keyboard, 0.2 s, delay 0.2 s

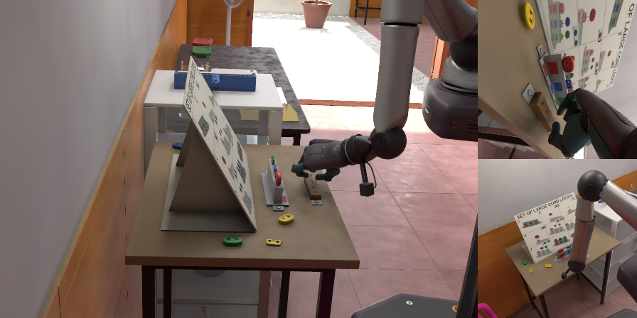R 196 567 1340, -9 73 68, -99 -14 1, 6, tips 18 32 106, 18 62 108, 7 43 74, -10 40 66, -22 40 60. Base. Camera 1373, 2 37 93, 100 -4 0

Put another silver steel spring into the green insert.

> f1
